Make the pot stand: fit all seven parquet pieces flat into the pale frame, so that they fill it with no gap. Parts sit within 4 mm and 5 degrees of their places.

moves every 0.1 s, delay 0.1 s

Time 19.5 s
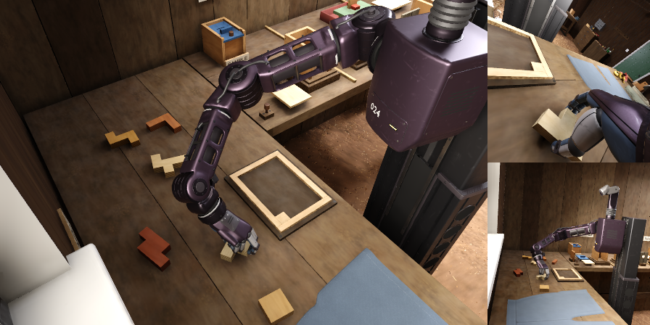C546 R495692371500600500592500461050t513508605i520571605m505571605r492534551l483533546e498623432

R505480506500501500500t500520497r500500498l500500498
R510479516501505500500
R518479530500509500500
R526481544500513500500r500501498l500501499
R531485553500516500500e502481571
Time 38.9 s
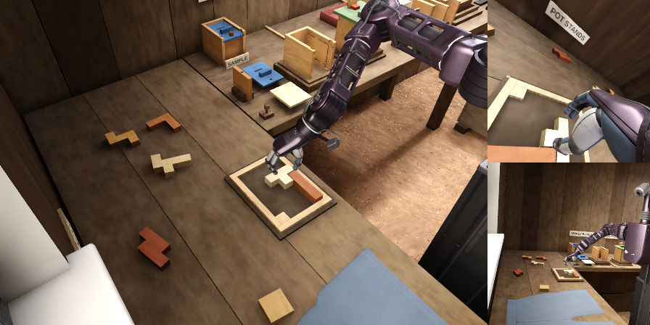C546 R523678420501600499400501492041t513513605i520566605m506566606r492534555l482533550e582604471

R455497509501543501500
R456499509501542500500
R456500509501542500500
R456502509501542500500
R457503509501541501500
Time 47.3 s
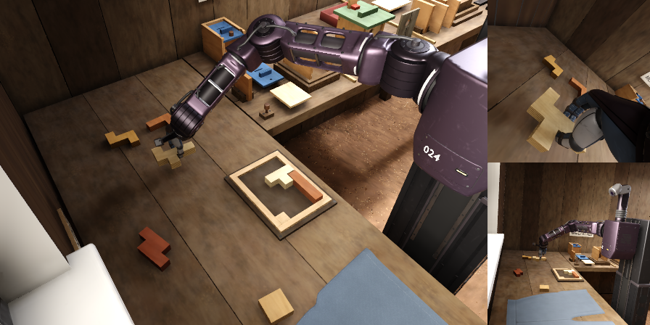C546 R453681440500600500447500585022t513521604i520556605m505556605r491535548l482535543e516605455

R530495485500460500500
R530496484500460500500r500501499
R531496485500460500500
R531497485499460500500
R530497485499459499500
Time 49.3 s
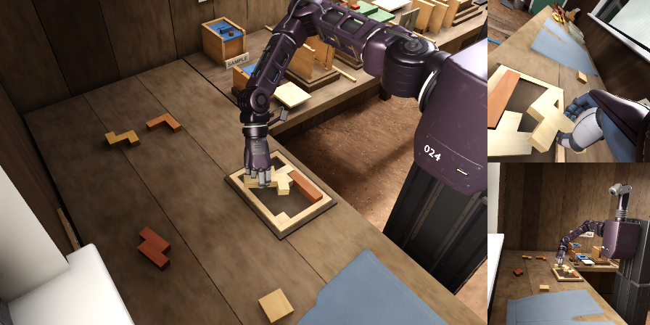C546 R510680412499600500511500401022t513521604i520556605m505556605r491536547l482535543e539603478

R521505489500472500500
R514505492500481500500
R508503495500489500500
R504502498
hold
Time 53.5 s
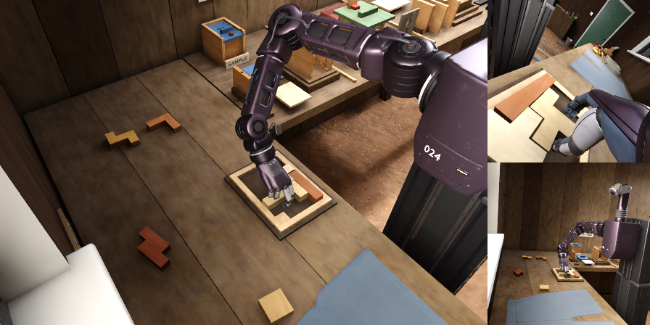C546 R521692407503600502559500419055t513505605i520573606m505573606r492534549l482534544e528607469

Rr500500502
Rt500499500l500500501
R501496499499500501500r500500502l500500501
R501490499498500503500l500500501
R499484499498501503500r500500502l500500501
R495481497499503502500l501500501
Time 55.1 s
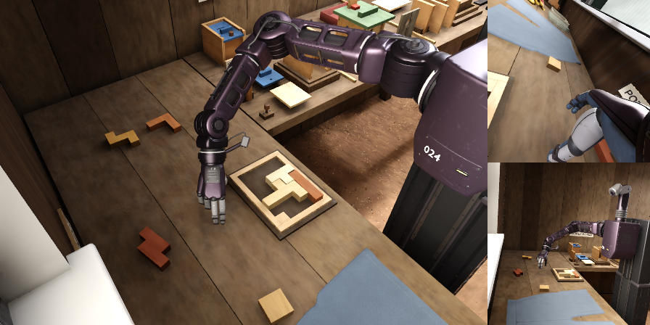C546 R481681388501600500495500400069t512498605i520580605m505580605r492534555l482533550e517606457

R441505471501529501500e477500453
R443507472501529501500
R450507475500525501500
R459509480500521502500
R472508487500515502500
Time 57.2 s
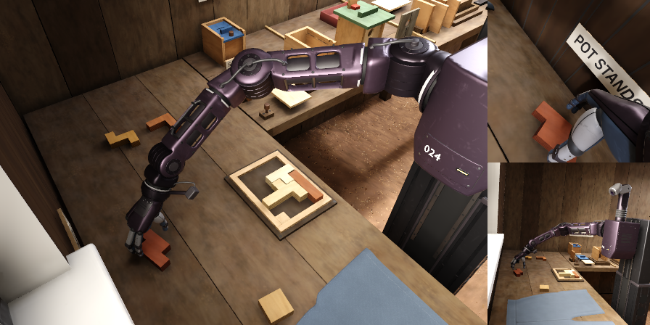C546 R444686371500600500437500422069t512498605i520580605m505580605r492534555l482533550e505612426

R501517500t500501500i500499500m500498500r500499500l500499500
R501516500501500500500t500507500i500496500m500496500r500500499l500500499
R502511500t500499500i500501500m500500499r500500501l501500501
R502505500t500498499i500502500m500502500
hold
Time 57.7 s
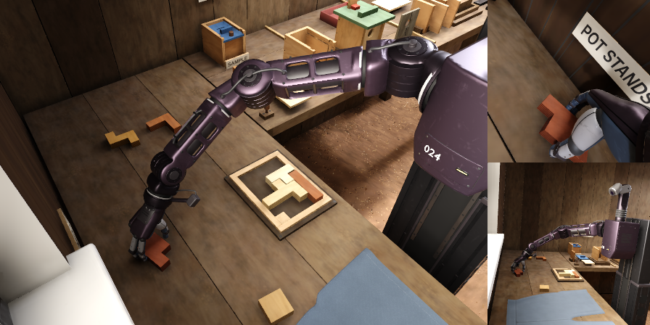C546 R445693371500600500437501422061t513503605i520577606m505576605r492534555l482533549e506617423

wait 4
R501499499
hold
hold
hold
Rt500506500i500496500m500495500
hold
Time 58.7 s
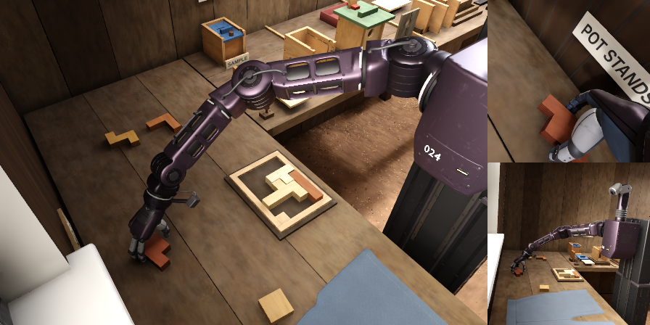C546 R444693371500600500437500422066t512500604i520579606m505579605r492534556l483533550e506617423

Rt500506500m500495500
Rt500506500i500496500m500495500
R501498500t500505500m500495500
Rt500501500i500496500m500498500
Ri500496500m500501500
Rt500504500i500500499m500498500
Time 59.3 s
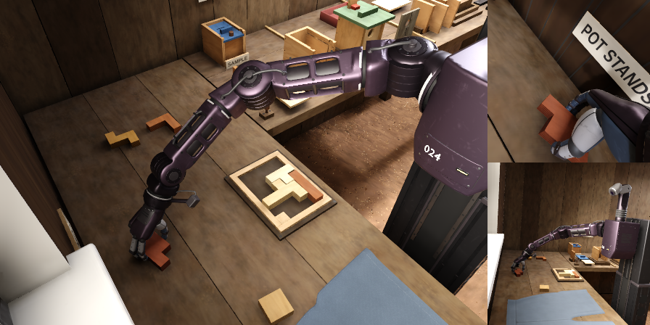C546 R444693371500600500437500422053t513507604i520573606m505572605r492534556l483533550e506617423

Rt501512500i500498500m500494499r500500498l500500498
Rt501519498i500494500m500491499
R502497499t501519498i499492500m500491498r500500497
R502493500t501519497i499490499m500489498l500500498
R501488500r500500498
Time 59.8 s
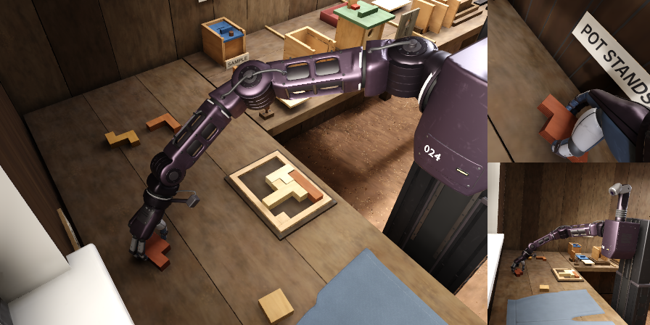C546 R444693371500600500437500422050t513509604i520572605m506572605r492534554l482533548e506617423

R501483500r500500498l501500498
R504481501499499500500i500491500r500500498l501501498e498484508
R509479502499497500500e499481513
R520479506500492500500r500500498l500500498
R535478511500485500500
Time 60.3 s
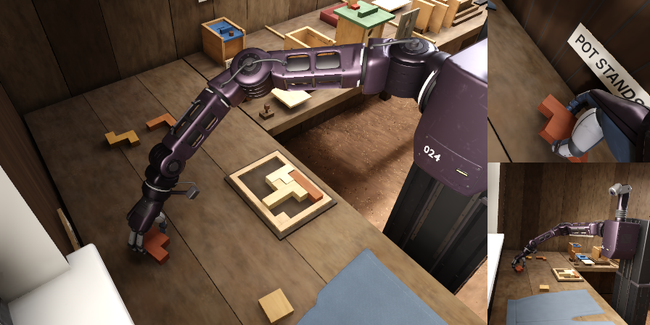C546 R445686371500600500438500421050t513509604i520572605m506572605r492534551l483534545e505610427

R550481517500479500500
R561485520500474500500r500501498l500501499
R566491521500471500500
R568494522500470499500e521499542
R568497522500470499500
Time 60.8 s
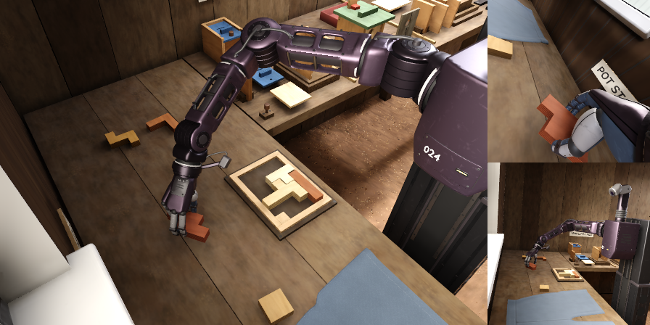C546 R469678379499600500470500405050t513509604i520572605m506572605r492535548l482534544e512604448

R568499521500470499500
R568502522500470499500r499501499l500501499
R568503522500470499500
R567505522500471500500
R565506520501471500500
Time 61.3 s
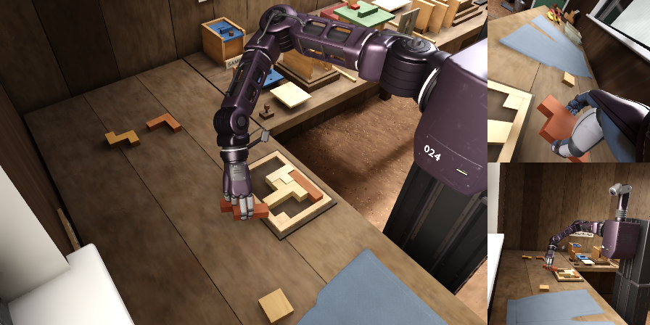C546 R502678390500600500519500402050t513509604i520572605m506572605r491536547l482535543e523605465

R558507519501474499500
R548508515501479499500
R533508510500485499500
R518507505500492499500
R508505502
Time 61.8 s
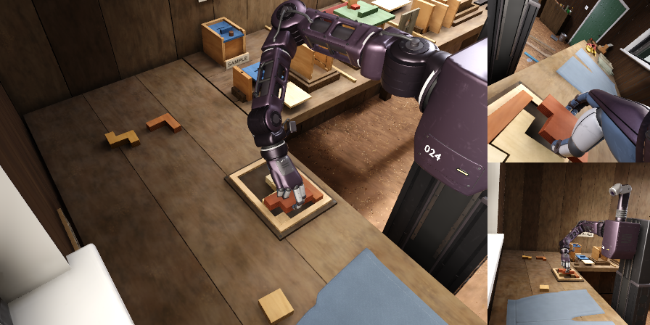C546 R527681399499600500555500417050t513509604i520572605m506572605r491536547l482535543e530605471

R503503500500499500500
R501501499500499500500
hold
hold
hold
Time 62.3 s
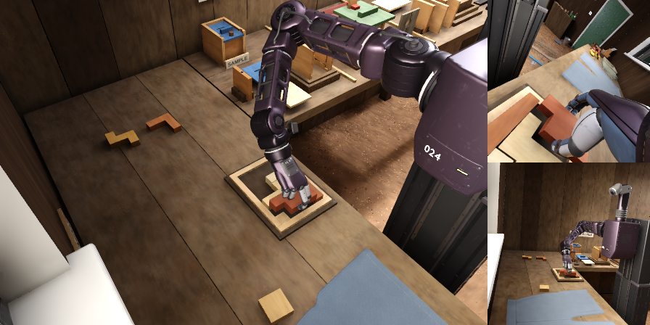C546 R529683399500600500558500419050t513509604i520572605m506572605r491536547l482535543e529606471

hold
hold
R500500499
R500501499
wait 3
R501501500
R501503500
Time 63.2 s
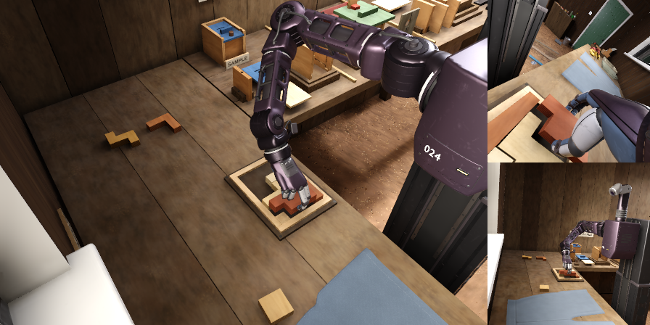C546 R529683399500600500558500419050t513509604i520572605m506572605r491536547l482535543e529606471

R501507500
R501509500
R501508503
R501506506
R501503505
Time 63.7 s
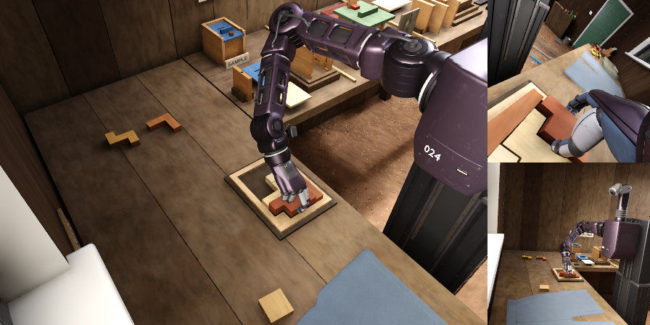C546 R529687400500600500558500419050t513509604i520572605m506572605r491536547l482535543e528606470

R501502502
hold
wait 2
Rt501514499i499493500m499492499
Rt500505500i500498500m500497500
Rt500499500i500501500m500501500
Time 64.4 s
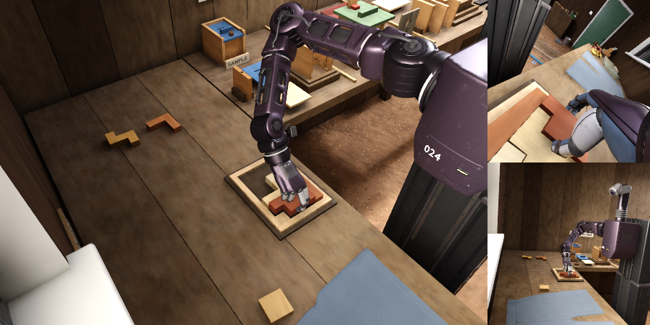C546 R529688401500600500558500419050t513509604i520572605m505572605r491536547l482535543e529606470

Rt500497500i500503500m500503500
Rt500495500i500505500m500505500
Rt500489500i500509500m500510500r500500503l500499503
Rt500492500i500506500m500506500r500499503
Rt500496500i500502500r500498506l501498505
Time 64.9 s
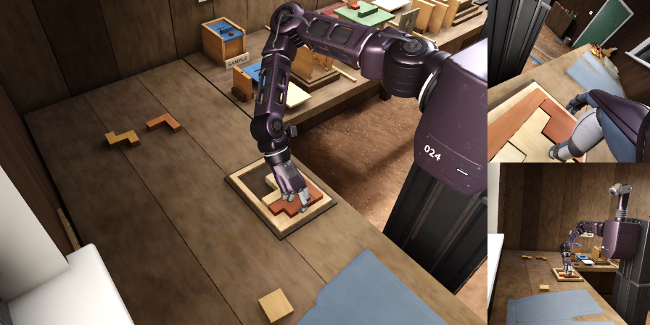C546 R529688401500600500558500419067t513500605i520580606m506580606r491535549l482535544e529606470

R501499499l500499502
R501493499r500500503
R500487500r500500502l500500501
R498483501500502500500
R494482502500507500500r500500502
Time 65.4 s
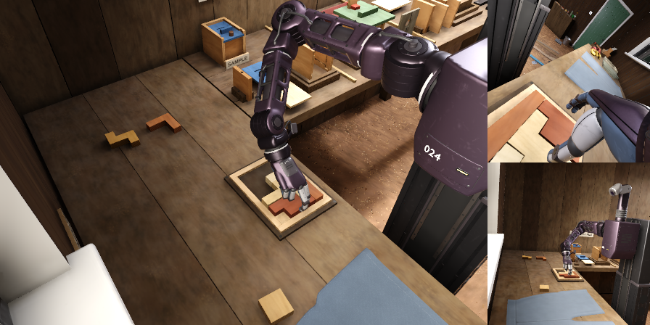C546 R529685402500600500558500418069t513498605i520580606m506581605r491534554l481533547e530606471

R484486506500517500500l500500501
R474490510500526500500l500500501e521498515
R466494514501535500500e524500515
R461494516501540500500l501500501
R459495516500542501500
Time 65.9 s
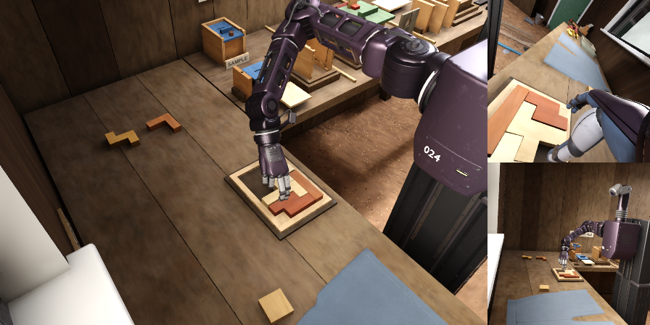C546 R517679407500600500521500402069t513498605i520580606m506581605r491534556l481533549e538604478

R459497516500542501500
R459498516500542501500
R459500517500543500500
R460502516500542500500
R461503515500540501500e497505497
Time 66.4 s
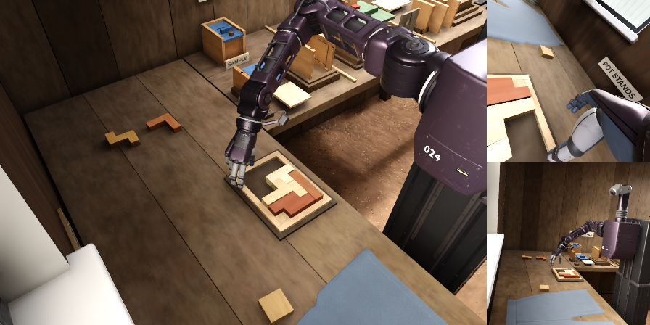C546 R497678415501600500451500413069t513498605i520580606m506581605r491534556l482533549e544603481

R468504512500533501500e495507496
R475504509501526501500e494505496
R485505505501516500500e494503496
R492505502501508501500e495502497
hold
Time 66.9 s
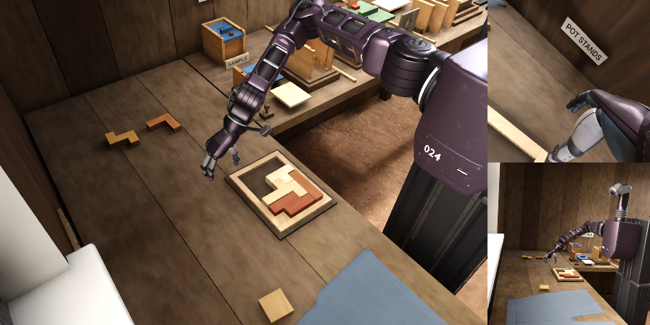C546 R484680421500600500417500444069t513498605i520580606m506581605r491534556l482533549e541605480

R500501499500501500500
hold
R501499499500500500500
hold
B500497500
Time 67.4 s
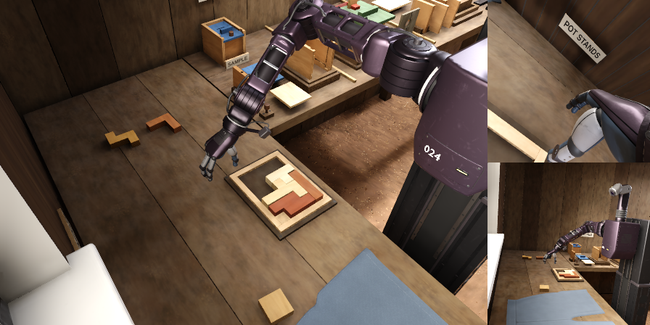C546 R484681421500600500417500445069t513498605i520580606m506581605r491534556l482533549e541605479

B502489500
B504476500
B506463500
B508454500
B509449500
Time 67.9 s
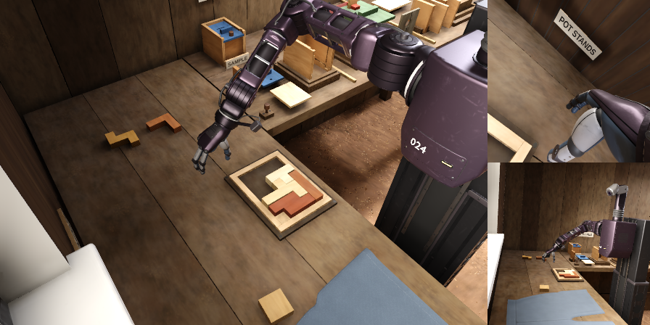C546 R476680428500600500417500445069t513498605i520580606m506581605r491534556l482533549e535605486

B509447500
B508450500
B507456499
B506465499
B504477500
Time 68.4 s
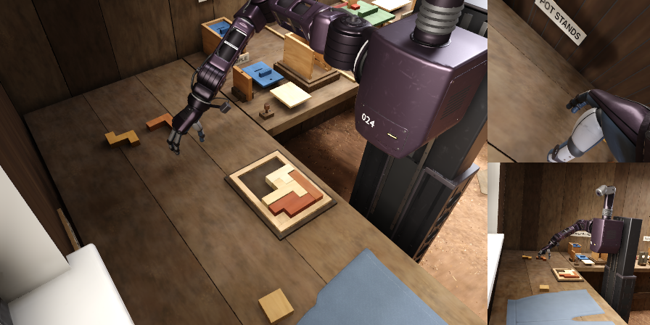C546 R459681446500600500417500445069t513498605i520580606m506581605r491534556l482533549e517605504

hold
R502499497
hold
hold
hold
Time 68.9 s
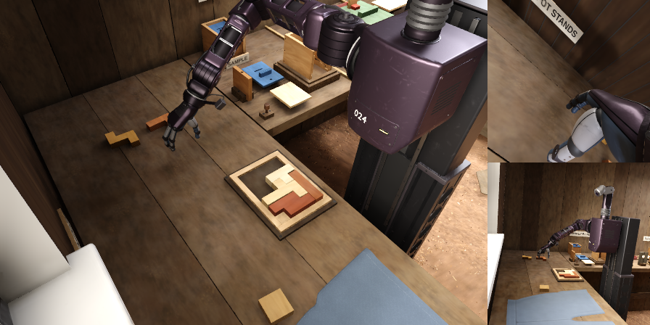C546 R456680449500600500417500445069t513498605i520580606m506581605r491534556l482533549e513605508

hold
hold
hold
R498500500500503500500
R493501502500508500500
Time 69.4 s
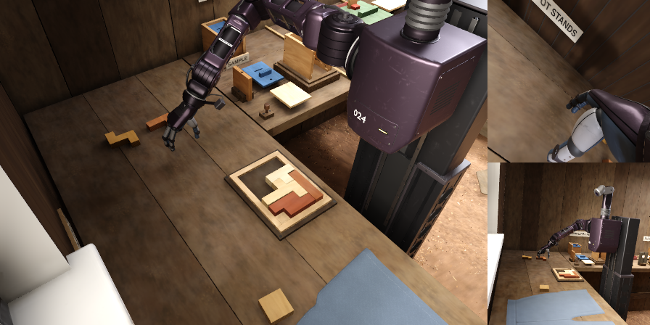C546 R455681449500600500417500445069t513498605i520580606m506581605r491534556l482533549e513605508

R483502506500517500500
R474502510501526500500
R465503514501535500500
R461504516500540500500
R459504516500542501500
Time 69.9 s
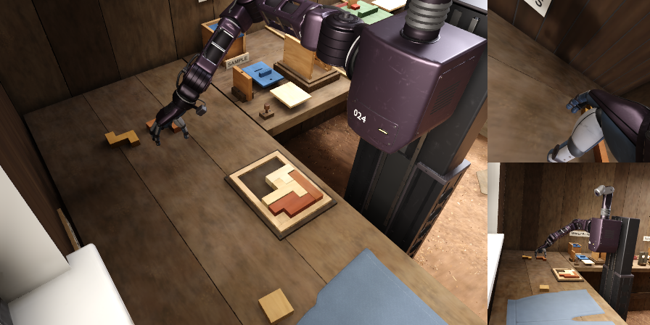C546 R444682454501600500402501482069t513498605i520580606m506581605r491534556l482533549e507605504

R458504516501543501500
R458504517501543501500
R458504517501543500500
R460504517500542500500
R462504515500540501500
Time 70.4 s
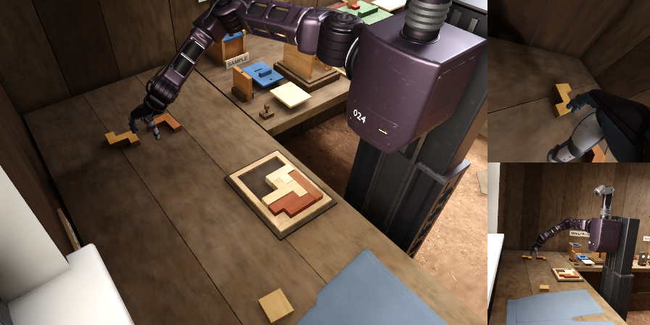C546 R423684463501600500415500552069t513498605i520580606m506581605r491534556l482533549e491605489

R469503512501534501500
R476502509501526500500
R486501505500516500500
R494500503500508500500
hold
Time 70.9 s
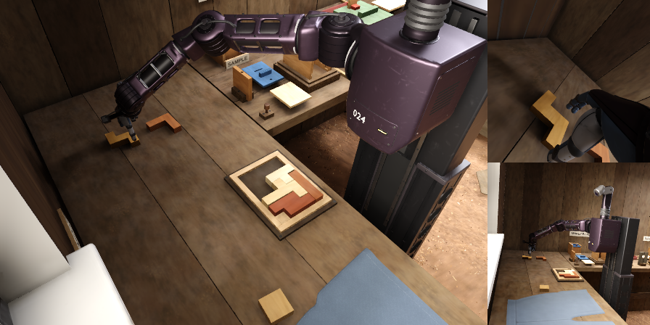C546 R410686468500600500446500584069t513498605i520580606m506581605r491534556l482533549e481610469

hold
hold
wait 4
R501508500t500503500i500499500m500498500
R501517500t500509501i500496501m500495500r500500498l500500499
R501521500t500503500i500499500m500498500r500500499l500499500
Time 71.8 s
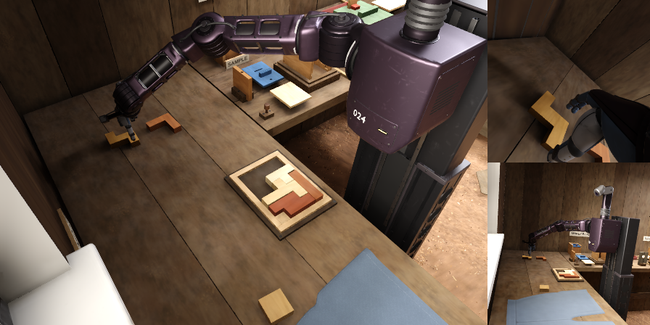C546 R410686468500600500448500585069t513498605i520580606m506581605r491534556l482533549e480611468

R501516500t500509500i500495500m500495500r500500498l500500499
R502509499t500496499i500501499m500501500r500500501l500500501
R502502500500500501500
R502499500
hold
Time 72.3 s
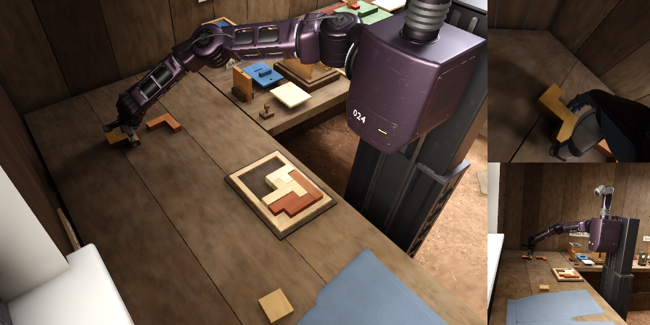C546 R410694468500600500447500585062t513503605i520577605m506577605r491534555l482533549e480616464

Rt500499500
Rt500506500i500494500m500495500
hold
Rt500506500i500494500m500495500
Rt500506500i500494500m500495500
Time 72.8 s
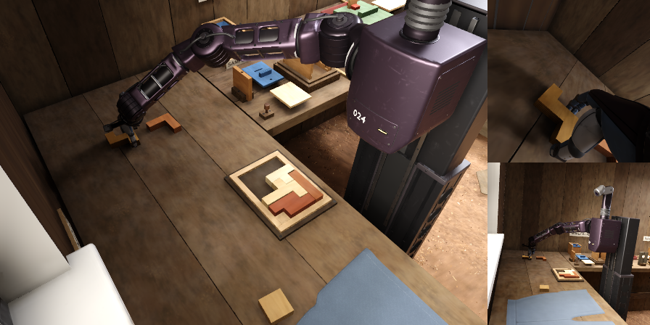C546 R410694468500600500447500585056t513505604i520573605m506574605r491534556l482533550e480616465

Rt500505500i500494500m500495500
Rt500501500i500499500m500495500
Rt500505500i500498500m500499499
Rt501513499i499495500m500496499r500500498l501500498
Rt501521498i499491500m500493499
Rm500492499r500500497
R501497500t501520497i499489499m499490498l501500498
R501493500t501519498r500500498
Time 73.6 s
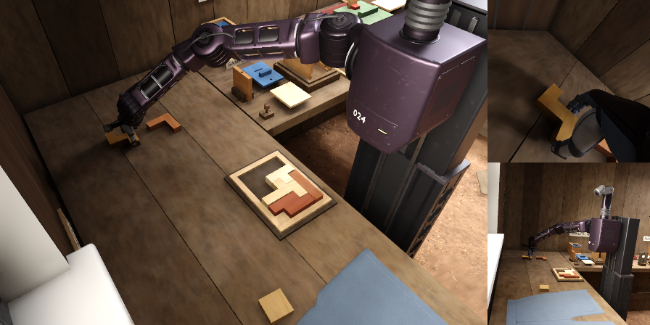C546 R410694469500600500448500585050t513508604i520571605m506571605r491534554l482533548e480616465

R501488500r500500498l500500498
R501484499r500500498l500500498
R503481498500499500500e501487509
R506479497500496500500m500491499r500500498l500500498e501483513
R513478495500491500500
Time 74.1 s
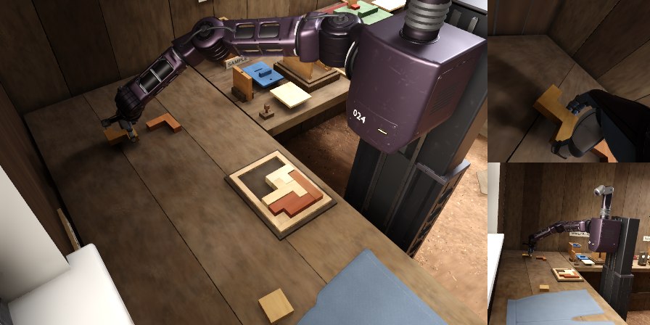C546 R410688468500600500447500585050t512508604i520570605m505571605r492534551l482533545e480612467

R523478491500483500500
R533481487500476500500t501520497r500501498l500501499
R539486484500470500500
R542492482500467500500
R543496481500466499500
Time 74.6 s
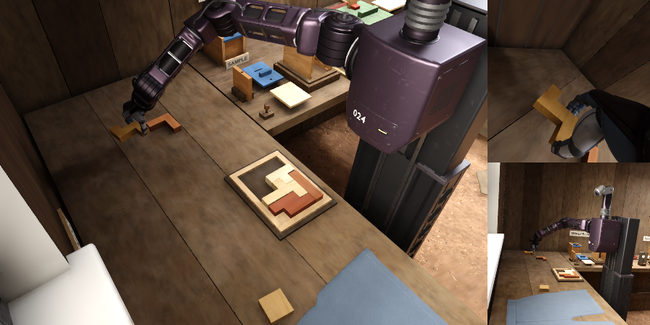C546 R419680464499600500427499569050t512508604i520570605m505571605r492534548l482534544e488604485

R543499481500467499500
R542500481500468499500
R537502483500471500500
R530504487500476500500
R521505491500483499500
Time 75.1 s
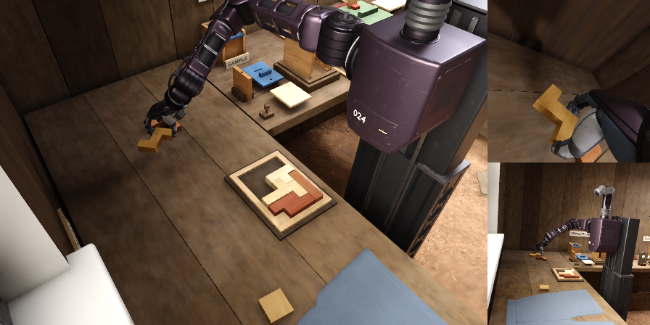C546 R441678455499600501401499515050t512508604i520570605m505571605r492535548l482534543e502605500

R511505495500491499500
R505504497499496499500
hold
hold
hold
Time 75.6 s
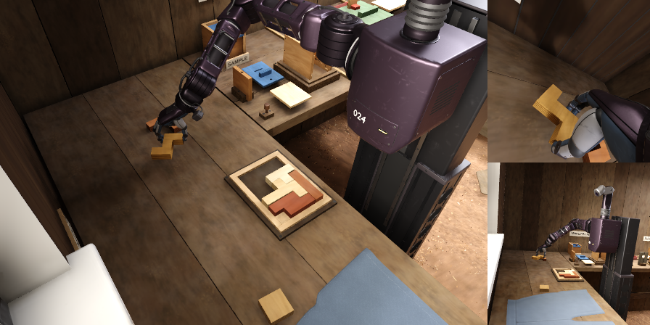C546 R447681452500600500400500498050t512508604i520570605m505571605r492535548l482534543e505605502

hold
hold
R500500499
hold
R500500499
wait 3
B497502502
B489506509
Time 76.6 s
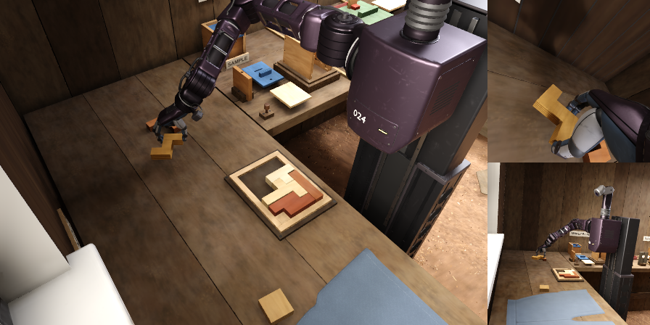C546 R447681452500600500400500499050t512508604i520570605m505571605r492535548l482534543e504605502

B476512518
B463519528
B453524535
R503497500500500501500 B446527541
B443528543
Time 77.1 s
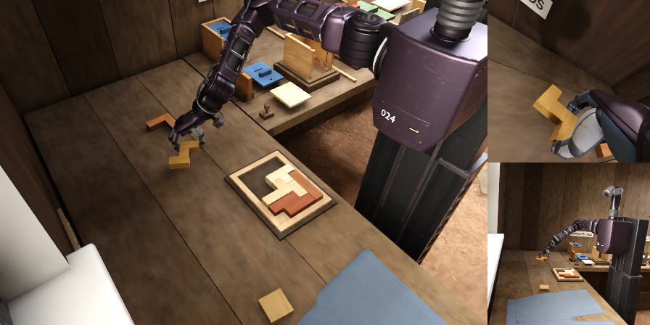C546 R463681442500600500400500490050t512508604i520570605m505571605r492535548l482534543e514605498

B442529543
B445527541
R501500500 B451524537
B461519530
B473514521
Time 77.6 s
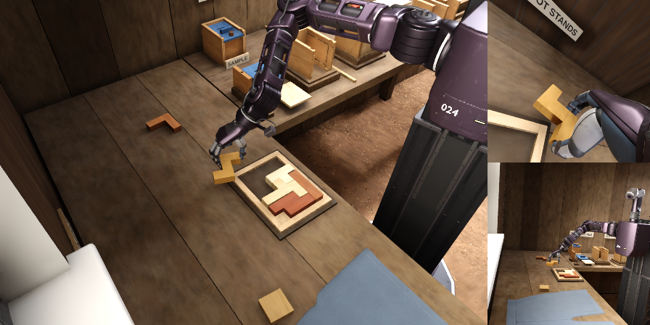C546 R491680430500600500403500476050t512508604i520570605m505571605r492535548l482534543e534605492

B485508511
hold
hold
hold
hold
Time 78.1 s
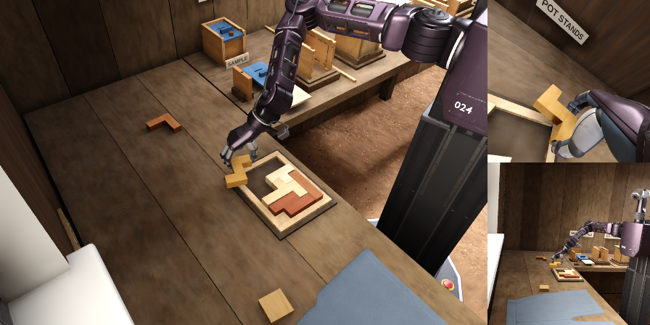C546 R496681428500600500404500473050t512508604i520570605m505571605r492535548l482534543e539605491

hold
R508499499500495500500
R516501497500490500500t501519498i500490499r500501499l500501499
R529504495500480500500
R538505494500474500500t501518498i500491499m500492499
